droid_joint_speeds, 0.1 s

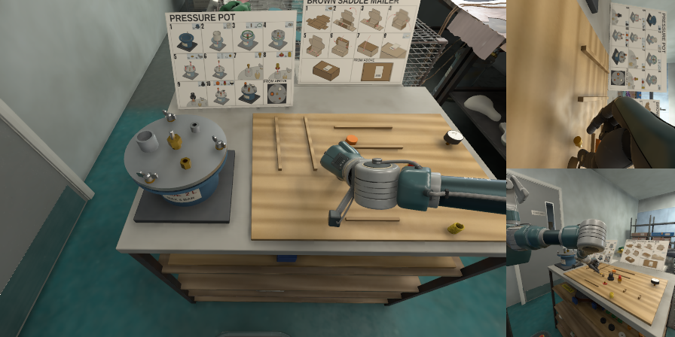R joints 96 66 -123 127 14 -57 39, 518 -241 45, 44 -51 -74, 75 66 -1, 14, tips 15 27 125, 15 67 125, 7 44 75, -10 40 66, -22 39 60. Torso joints 657. Base. Head 0 52. Camera 128 -4 542, 62 0 -79, 0 -100 0

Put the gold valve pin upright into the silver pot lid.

[-0.13, -0.02, 0.01, -0.12, -0.17, 0.09, 0.09, 0.86, 0.000, 0.000, 0.000, 0.000, 0.000, 0.000, 0.000, 0.000, 0.000, 0.000, 0.000, 0.000, 0.000, 0.000, 0.000, 0.000, 0.000, 0.000, 0.00, 0.00, 0.00]
